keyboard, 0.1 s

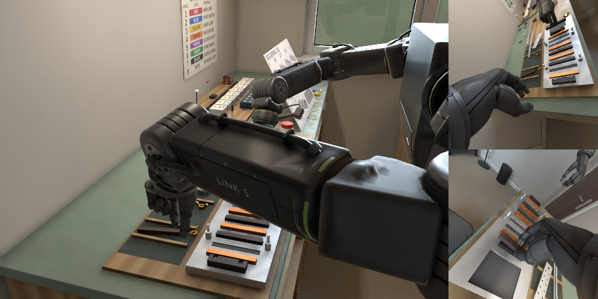R 96 439 851, 1 100 1, -33 1 -94, 8, tips 13 29 104, 20 49 105, 5 49 105, -8 35 47, -18 35 43. L -63 342 488, 0 100 0, 30 0 -95, 19, tips 13 -24 104, 20 -55 105, 6 -55 105, -8 -33 55, -18 -33 50. Base. Camera 514, 0 41 91, 100 0 0

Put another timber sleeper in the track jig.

R> a4 f7 s12 x8 L> x1
